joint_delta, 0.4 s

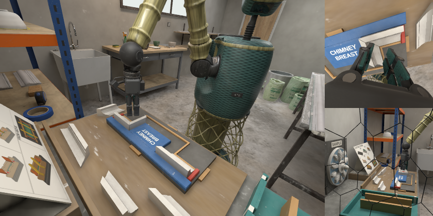R joints 164 16 -30 124 -9 -35 41, 511 -514 111, 1 1 -100, -92 -40 -1, 36. Torso joints 538. Camera 1048 -313 447, -86 -11 -49, -18 98 8

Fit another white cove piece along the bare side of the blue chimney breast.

R461456414487656497715500
